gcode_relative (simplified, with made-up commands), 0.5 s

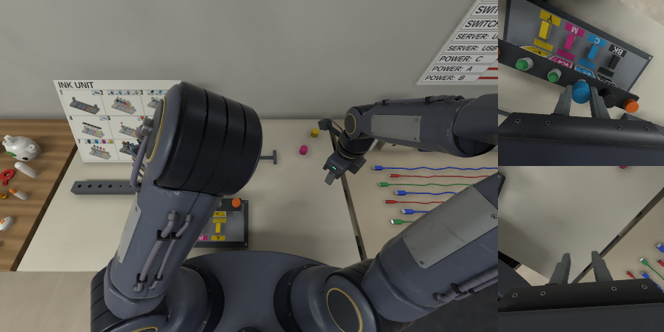R 375 -247 972, 0 0 -100, 68 -73 0, 35. L 328 202 923, -1 0 -100, -31 95 0, 28. Base. Head 0 57. Camera 42 -1 1546, 54 0 -84, 0 -100 0

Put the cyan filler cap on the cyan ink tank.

T2 G91 G1 X-0.4 Y0.0 Z-1.4 A0.0 B0.0 C0.0 S0.0
